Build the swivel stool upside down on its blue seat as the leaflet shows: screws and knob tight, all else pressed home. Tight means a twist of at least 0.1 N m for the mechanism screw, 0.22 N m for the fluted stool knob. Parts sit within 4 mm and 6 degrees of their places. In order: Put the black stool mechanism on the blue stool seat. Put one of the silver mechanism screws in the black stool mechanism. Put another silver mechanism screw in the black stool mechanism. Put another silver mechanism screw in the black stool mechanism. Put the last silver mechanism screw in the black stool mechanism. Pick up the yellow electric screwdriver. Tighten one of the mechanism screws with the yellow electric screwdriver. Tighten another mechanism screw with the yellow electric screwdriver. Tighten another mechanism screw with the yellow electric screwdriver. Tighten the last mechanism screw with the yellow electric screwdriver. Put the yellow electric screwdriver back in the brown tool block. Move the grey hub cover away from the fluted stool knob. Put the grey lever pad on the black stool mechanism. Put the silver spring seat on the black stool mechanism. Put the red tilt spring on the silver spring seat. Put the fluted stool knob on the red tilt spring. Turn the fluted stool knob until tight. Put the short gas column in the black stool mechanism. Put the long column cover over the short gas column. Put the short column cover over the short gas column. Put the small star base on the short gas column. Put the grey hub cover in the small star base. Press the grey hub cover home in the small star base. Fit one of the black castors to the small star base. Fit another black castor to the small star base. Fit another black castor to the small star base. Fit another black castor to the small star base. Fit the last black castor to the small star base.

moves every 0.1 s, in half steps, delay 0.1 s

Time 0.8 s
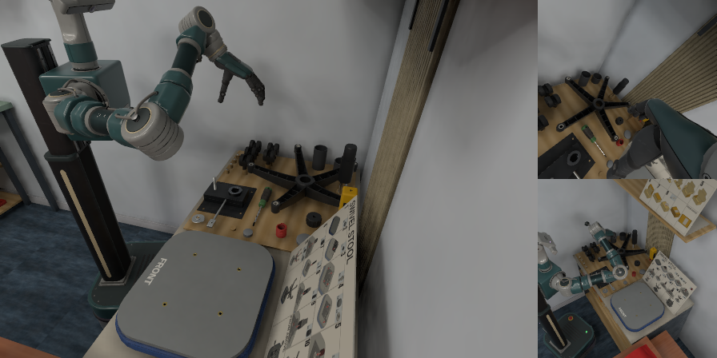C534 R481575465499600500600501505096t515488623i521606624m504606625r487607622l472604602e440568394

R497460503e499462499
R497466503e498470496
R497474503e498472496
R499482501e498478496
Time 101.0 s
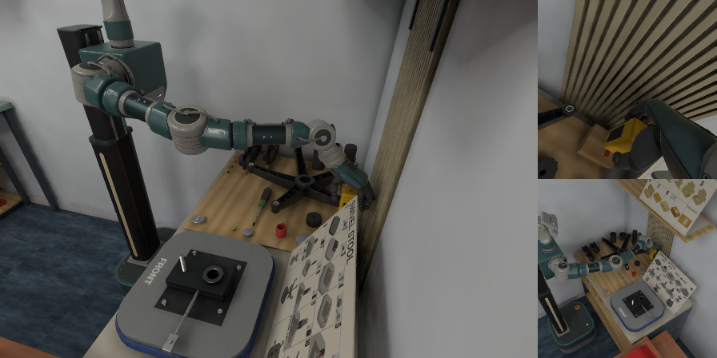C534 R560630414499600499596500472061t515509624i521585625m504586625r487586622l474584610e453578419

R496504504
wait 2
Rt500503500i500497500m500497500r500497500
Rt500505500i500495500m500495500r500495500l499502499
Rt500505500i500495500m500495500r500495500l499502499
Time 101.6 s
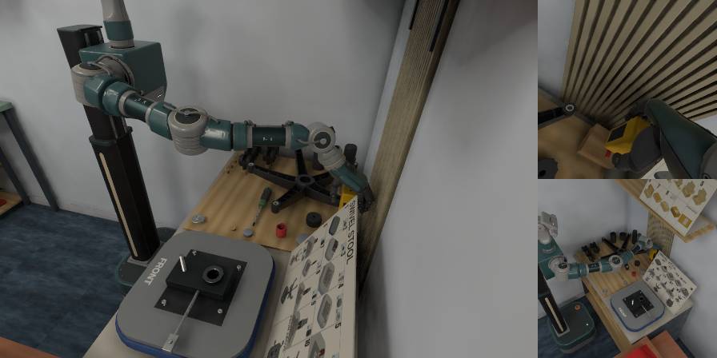C534 R560631414500600499596500472061t515509624i521584625m504585625r487585622l474584611e453578419

Rt500505500i500495500m500495500r500495500l499502499
Rt500504500i500495500m500495500r500495500l499503498
Rt500504500i500495500m500495500r500495500l499503498
Rt500504500i500495500m500495500r500495500l499508498
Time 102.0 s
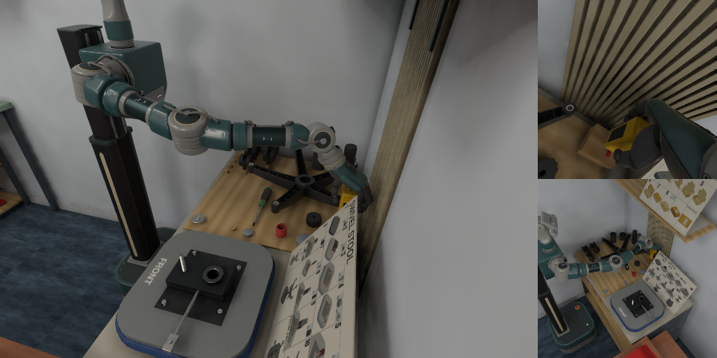C534 R560631414500600499596500472048t515515624i521578625m504578626r487578622l474582611e453578419

Rt500504500i500495500m500495500r500495500
Rt500504500i500495500m500495500r500495500
Rt500499500i500499500m500499500r500494500
Rt501515497i500493498m500497498r500498500
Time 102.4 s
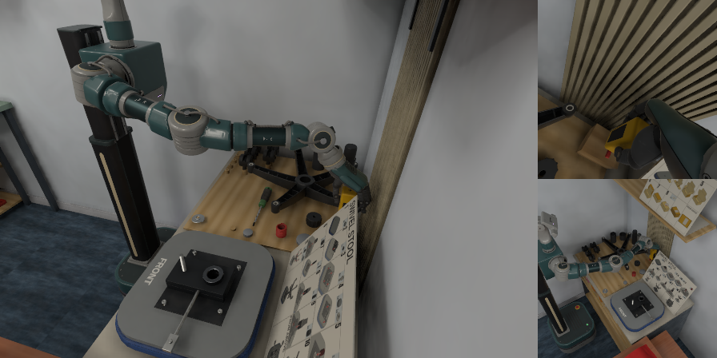C534 R560631414500600499596500472040t515518625i521572626m504573626r487573622l473590609e453578419

Rt502531491i500486496m500493497r500497499l500499500
Rt504541485i500480494m500490497r500494498l500498501
Rt503539486
Rt503539486i499478494m501488497r501494499l500498501
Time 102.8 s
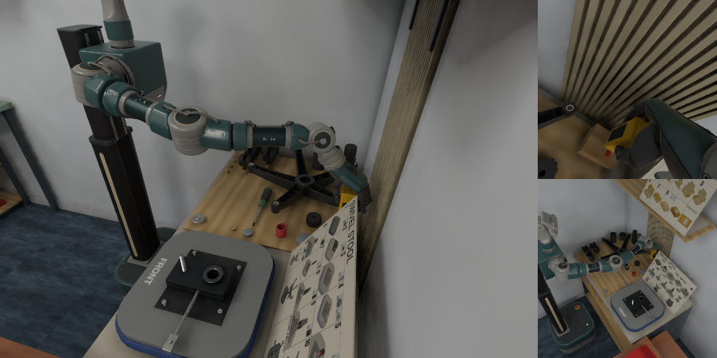C534 R560631414500600499596500472036t516521624i521572625m504572625r487572622l472589609e453579419

Rl500499500
R497492503t502539485
R497472503l500501500
R497444503
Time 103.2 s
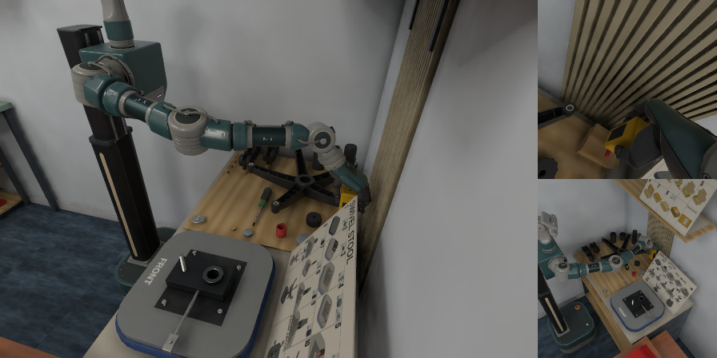C534 R560631414499600499596500472036t517521624i521572625m504572625r488571622l473585610e453578419

R496414504
R495396506
R489390506
R476398506
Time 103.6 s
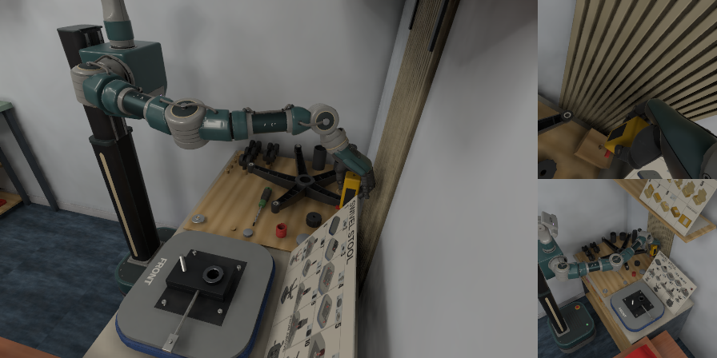C534 R560616414500600499596500472035t517521624i521572625m504572625r488571622l472587610e453572417

R448432502
R419468497t501538485i500477493m500488496e446500419
R401490484e427512411
R398496470e423514418
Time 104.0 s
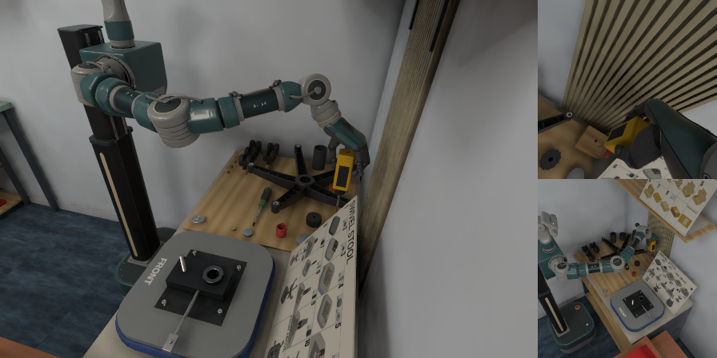C534 R553602415500600499596500472035t517521624i521572625m504572625r488571622l472587610e445568406

R397498462e415512424
R397498459501498501500e415508433
R396498461e412506440
R397498459e408506447
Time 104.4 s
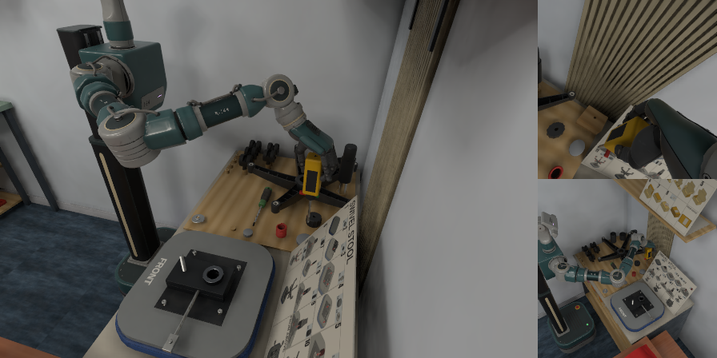C534 R531601408500600499596499472035t517521624i521572625m504572625r488571622l472587610e427570389

R397498459e407502454
R397498459500498503500t500538485r501493498e400496459
R397498459
R398500458
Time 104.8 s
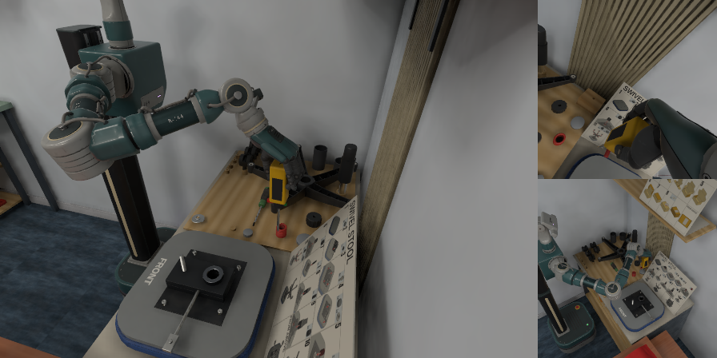C534 R507601398500600499596500473035t517521624i521572625m504572625r488571622l472587610e406570379

R409508448
R424522441
R449540452
R474554472
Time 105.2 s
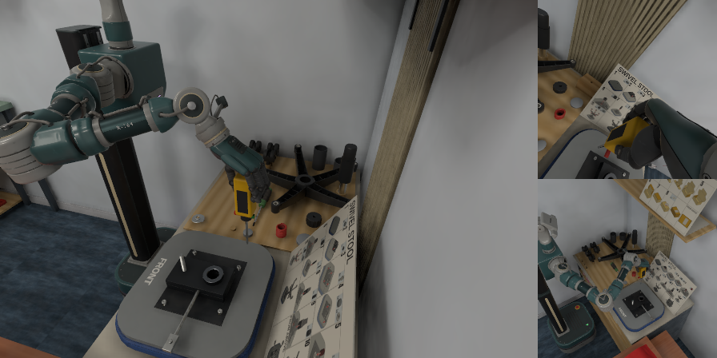C534 R489602388500600499596500473035t516521624i521572625m504572625r488572622l472587610e385569374

R490554491
R497542497
R497522503
R497506503
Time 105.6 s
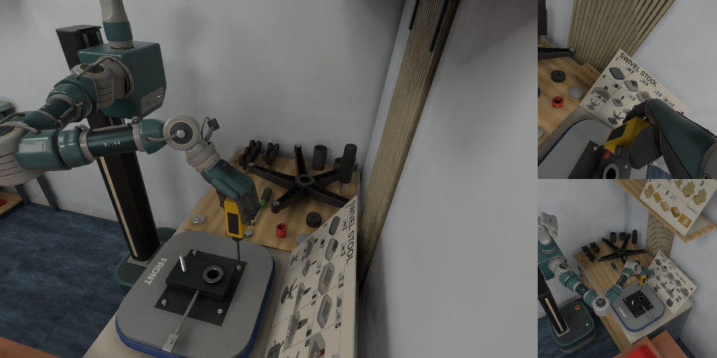C534 R484614382499600500596501474035t516521624i521572625m504572625r488572622l472587610e379570374

hold
hold
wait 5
R499498504
R499502504
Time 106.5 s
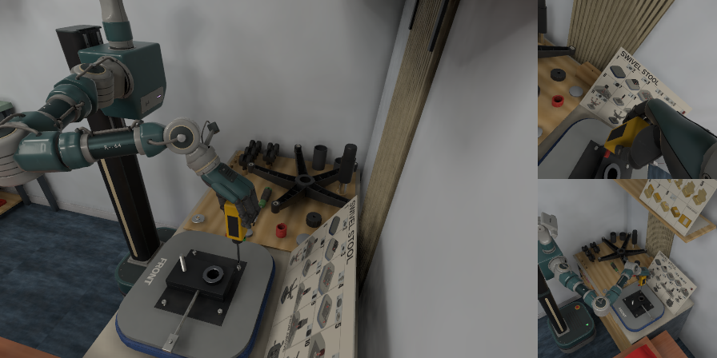C534 R484616382499600500596501473035t516521624i521572625m504572625r488572622l472587610e379571374

R497506503
R497508503
R497506503
R497506503
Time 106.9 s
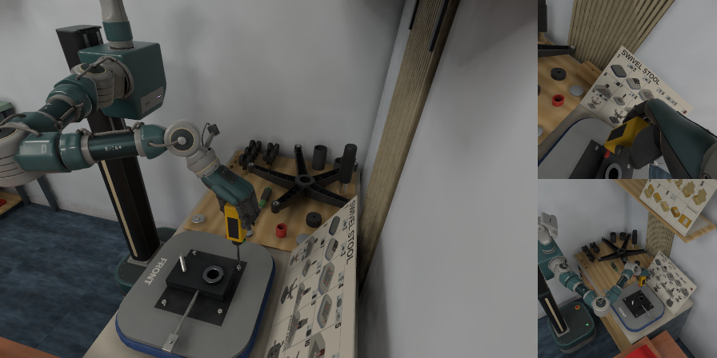C534 R484617382499600500596501473035t516521624i521572625m504572625r488572622l472587610e379571374

R499508501
R499508501
R497510503
hold
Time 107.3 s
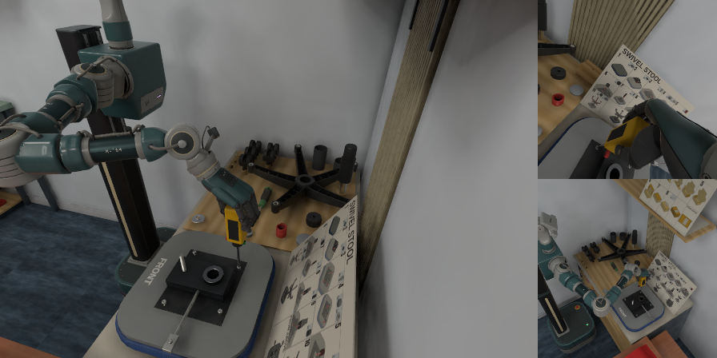C534 R484619382499600500596501473035t516521624i521572625m504572625r488572622l472587610e379571374

R499510501
R499510501
hold
Rt500538486
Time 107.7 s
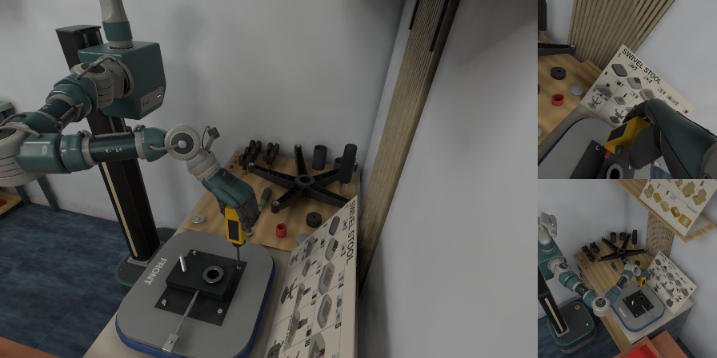C534 R484619382499600499596500473035t516521624i521572625m504572625r488571622l472587610e379571374

hold
R497508503
hold
hold
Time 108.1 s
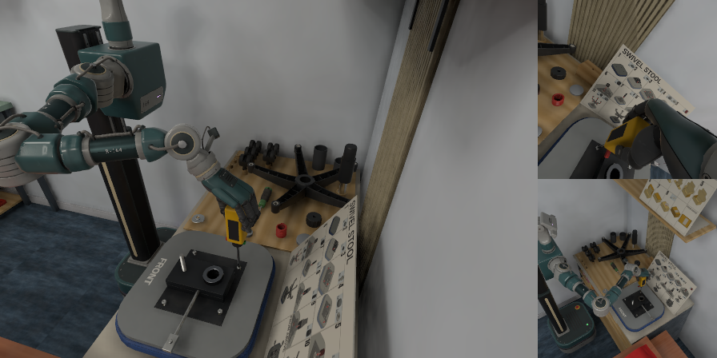C534 R484619382499600499596500473035t516521624i521572625m504572625r488572622l472587610e379571374

hold
hold
hold
hold
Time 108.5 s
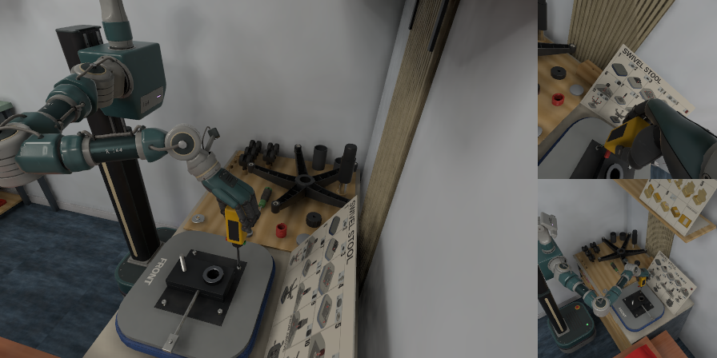C534 R484619382499600499596501473035t515521624i522572625m504572625r488572622l472587610e379571374

R497508503
hold
hold
hold
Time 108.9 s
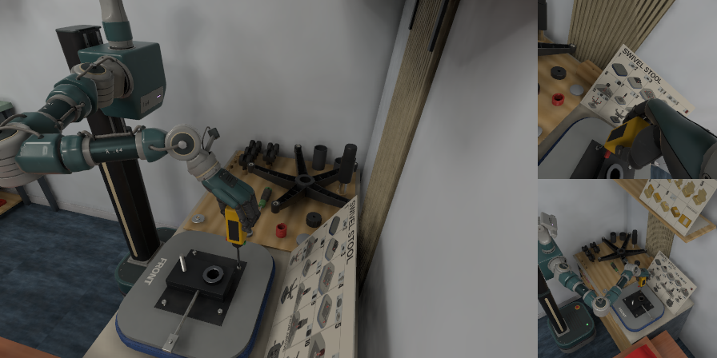C534 R484619383499600499596501473035t515521624i522572625m504572625r488572622l472587610e379571374

hold
R497508503
hold
hold
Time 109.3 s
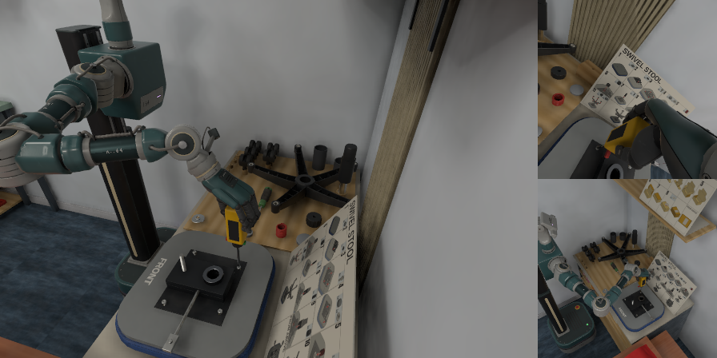C534 R484619382499600499596501473035t515521624i522572625m504572625r488572622l472587610e379571374

hold
hold
R497508503
hold
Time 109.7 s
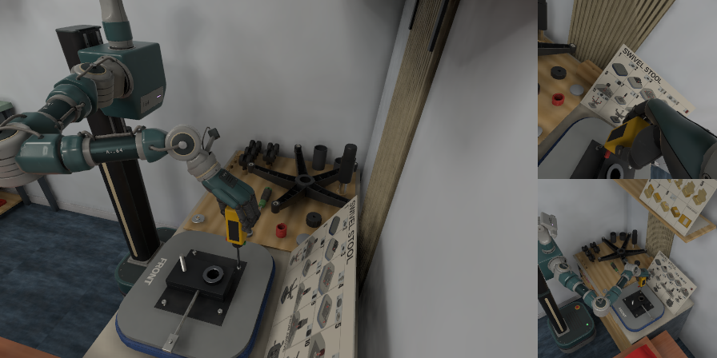C534 R484619383499600499596501473035t515521624i522572625m504572625r488572622l472587610e379571374

hold
hold
R497508500
hold
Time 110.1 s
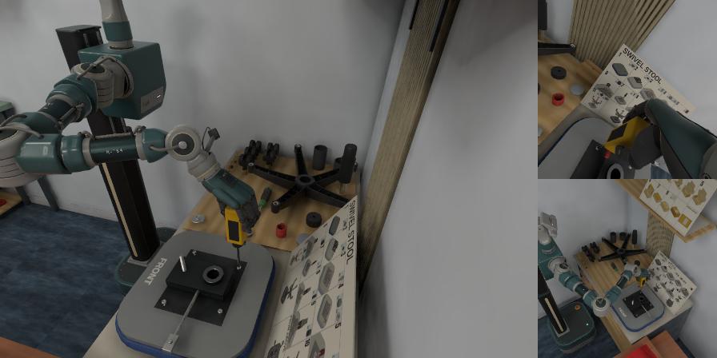C534 R484620383499600499596501473035t515521624i522572625m504572625r488572622l472587610e379572374

R497508503
R497508503
hold
hold
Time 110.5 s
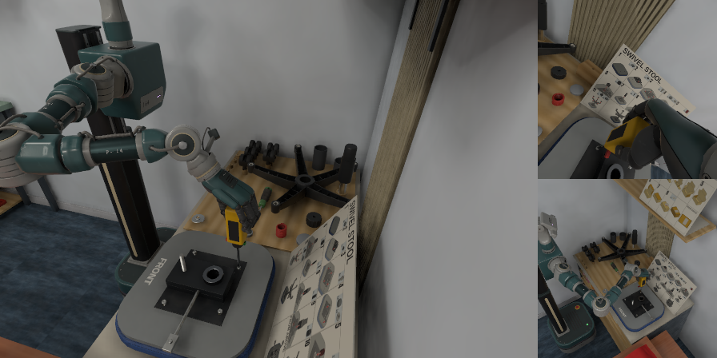C534 R484620383499600499596501474035t515521624i522572625m504572625r488572622l472587610e379572374

R497510503
hold
R497508503
hold
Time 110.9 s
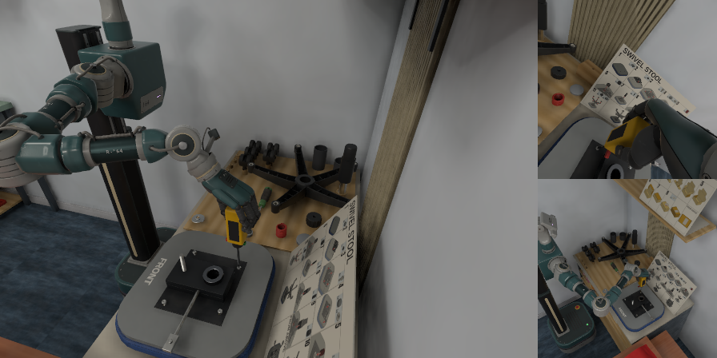C534 R484620383499600499596500474035t515521624i522572625m504572625r488572622l472587610e379572374

hold
hold
hold
R496508502
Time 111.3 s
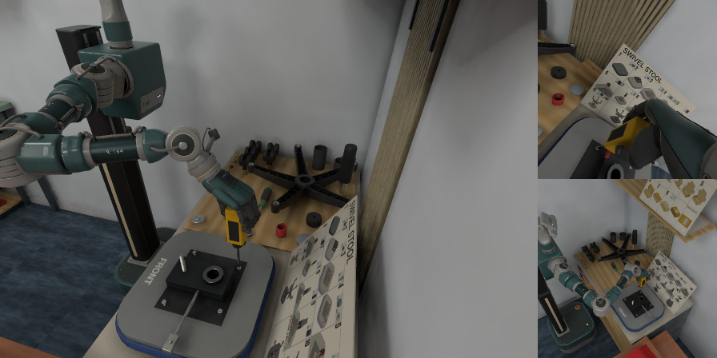C534 R484620383499600499596501474035t515521624i522572625m504572625r488572622l472587610e379572374

hold
hold
hold
R497508503
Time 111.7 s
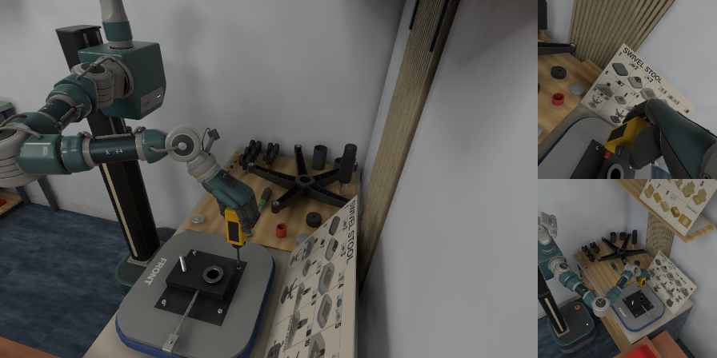C534 R484620382499600499596501474035t515521624i522572625m504572625r488572622l472587610e379572374

hold
hold
hold
R499508501
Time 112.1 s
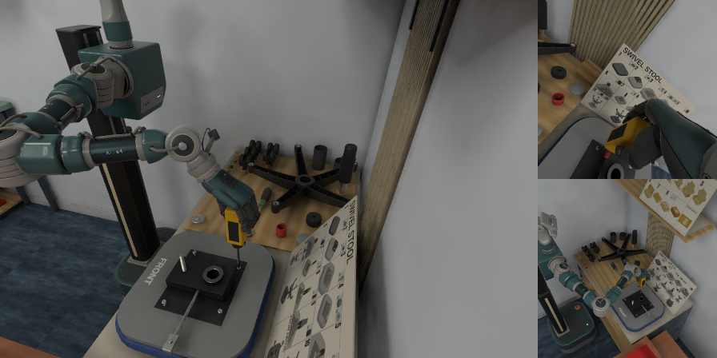C534 R484620383499600499596501474035t515521624i522572625m504572625r488572622l472587610e379572374

hold
R497508503
Rt502538486r500493498
hold
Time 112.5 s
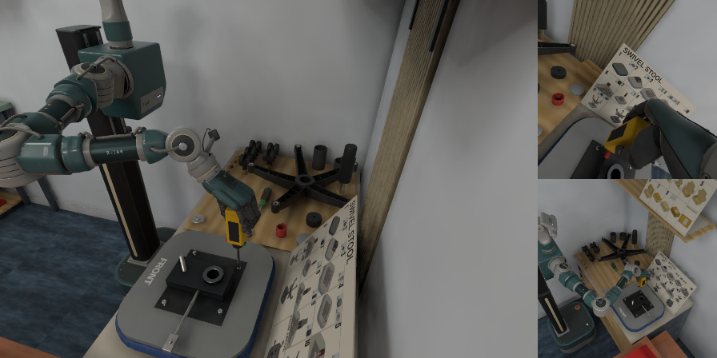C534 R484620382499600500596501474035t515521624i522572625m504572625r488572622l472587610e379572374

hold
hold
R496508502
hold
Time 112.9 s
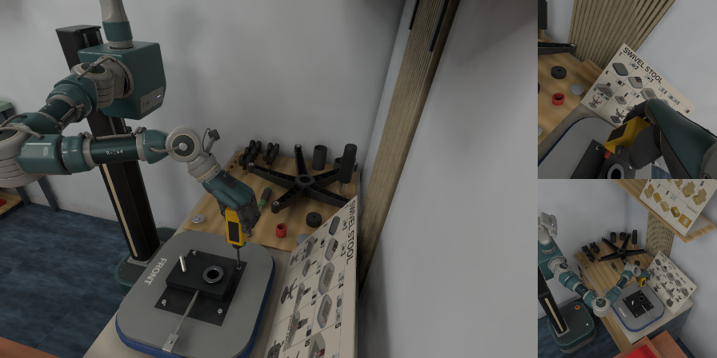C534 R484620383499600500596501474035t516521624i521572625m504572625r488572622l472587610e379572374

hold
hold
hold
hold
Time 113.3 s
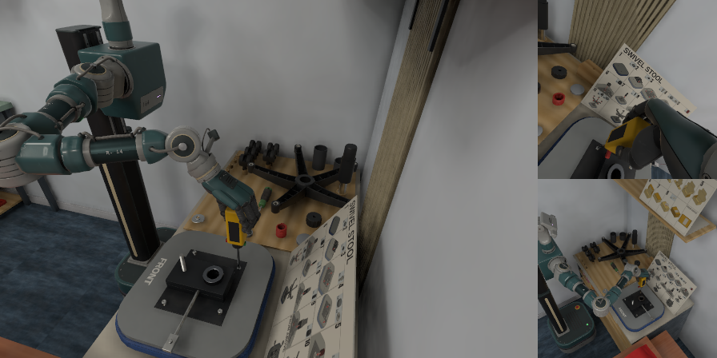C534 R484620383499600499597500474036t514521624i522571625m504572625r487572622l472587610e379572374

R497508500
Rt508539486i498480494m500489497r501492498
R497510500
Rt515541486i498484495r500492498
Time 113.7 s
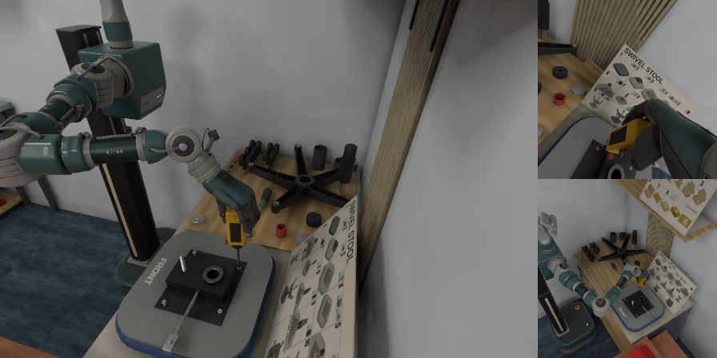C534 R484620383499600499597500475035t508520624i522568625m505572625r487574622l472587610e379572374

Rt519541486
R497508497t523542486i498487496r500491498
Rt525542485
hold
